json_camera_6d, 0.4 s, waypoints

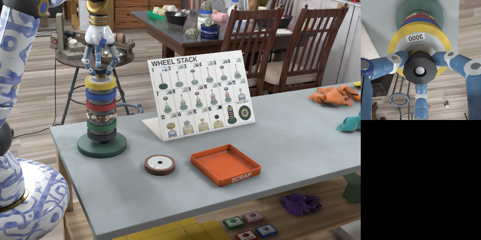R -258 -160 1324, -7 90 44, -97 -16 18, 36, tips 0 -26 146, 21 13 146, -22 14 146. Base. Camera 732, 6 -90 -44
{"arm": {"position": [-0.258, -0.160, 1.324], "rotation": [-0.234, 0.411, -0.881, -0.970, -0.162, 0.182], "gripper": 0.036, "thumb": [0.000, -0.026, 0.146], "index": [0.021, 0.013, 0.146], "middle": [-0.022, 0.014, 0.146]}, "base": [0.000, 0.000, 0.000]}

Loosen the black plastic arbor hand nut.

{"arm": {"position": [-0.256, -0.161, 1.323], "rotation": [0.605, 0.384, -0.697, -0.793, 0.222, -0.567], "gripper": 0.021, "thumb": [0.000, -0.012, 0.140], "index": [0.006, 0.001, 0.138], "middle": [-0.006, 0.001, 0.137]}, "base": [0.000, 0.000, 0.000]}
